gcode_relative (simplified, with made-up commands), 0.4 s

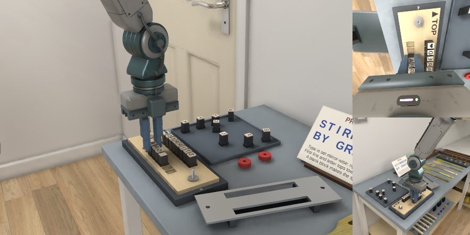R 484 35 50, -1 0 -100, 99 12 -1, 14. Base. Camera 283 -721 440, 30 87 -39, 94 -34 -5

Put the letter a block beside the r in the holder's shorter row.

G91 G1 X0.0 Y0.0 Z-3.7 A0.0 B0.0 C0.0 S0.4
